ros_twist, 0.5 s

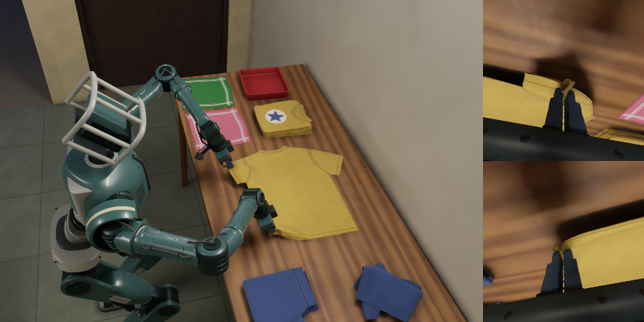R 562 -185 46, 40 -1 -92, 2 100 0, 4. L 488 131 77, 40 1 -92, 0 100 1, 5. Base. Camera 136 -1098 1384, 22 67 -71, 96 -26 5

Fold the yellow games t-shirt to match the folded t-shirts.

right_twist: {linear: {x: 0.039, y: 0.002, z: 0.042}, angular: {x: 0.00, y: 0.34, z: 0.00}}
right_gripper: {position: 0.006}
left_twist: {linear: {x: 0.087, y: 0.001, z: 0.088}, angular: {x: -0.01, y: 0.32, z: 0.00}}
left_gripper: {position: 0.007}
cmd_vel: {linear: {x: 0.000, y: 0.000}, angular: {z: 0.000}}
